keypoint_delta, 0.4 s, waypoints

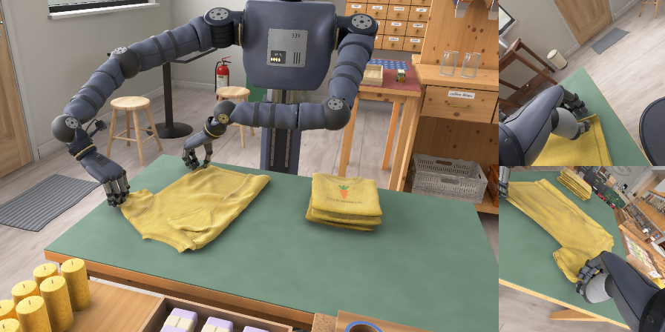R -343 566 977, 7 100 2, 92 -6 -39, 1, tips 16 43 121, 21 58 123, 4 61 124, -12 60 122, -28 62 109. L -140 567 1211, 6 100 7, 95 -3 -32, 14, tips 15 -33 124, 21 -61 125, 4 -62 125, -12 -60 121, -28 -62 109. Base. Camera 583, 1 43 91, 100 -3 0

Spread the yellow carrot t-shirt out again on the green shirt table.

R504500500504500497496500501t503522488i499485494m500492497r500498500l501497500 L504500499494500501507500497t499497500i500503500m500504500r500505500l500505500 B500500500
